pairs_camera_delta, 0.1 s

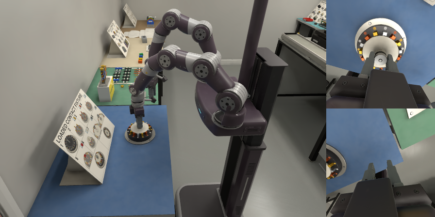R -67 -84 1470, 1 83 56, 27 -54 80, 33. L -132 82 1295, 0 83 56, -24 -55 80, 32. Base. Camera 877, 0 -83 -56

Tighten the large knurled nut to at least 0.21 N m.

R: position x=+0 y=+0 z=+0 rotation rx=+0.1 ry=+0.0 rz=+0.0 | L: position x=+0 y=+0 z=+0 rotation rx=+0.4 ry=+2.0 rz=+1.5 grip=-31 | base forward=+0 left=+0 turn_left=+0.0
